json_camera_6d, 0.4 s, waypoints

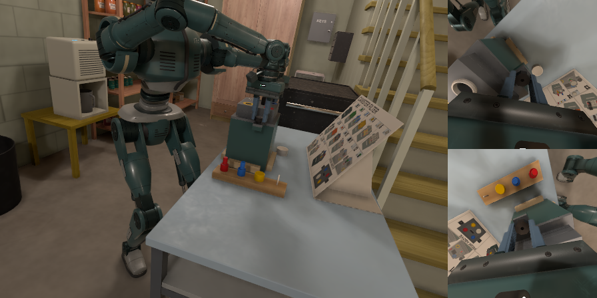R 118 -106 866, -13 91 39, -88 -29 39, 27. L 185 -180 1067, -13 91 39, 92 -4 39, 28. Base. Camera 433, 13 -91 -39
{"right": {"position": [0.118, -0.106, 0.866], "rotation": [-0.467, 0.295, -0.834, -0.875, -0.287, 0.389], "gripper": 0.027}, "left": {"position": [0.185, -0.180, 1.067], "rotation": [-0.373, -0.410, 0.832, 0.919, -0.037, 0.393], "gripper": 0.028}, "base": [0.000, 0.000, 0.000]}

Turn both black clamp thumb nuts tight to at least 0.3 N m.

{"right": {"position": [0.118, -0.106, 0.866], "rotation": [-0.635, 0.230, -0.738, -0.763, -0.340, 0.550], "gripper": 0.042}, "left": {"position": [0.184, -0.180, 1.068], "rotation": [-0.197, -0.410, 0.890, 0.972, 0.039, 0.233], "gripper": 0.042}, "base": [0.000, 0.000, 0.000]}
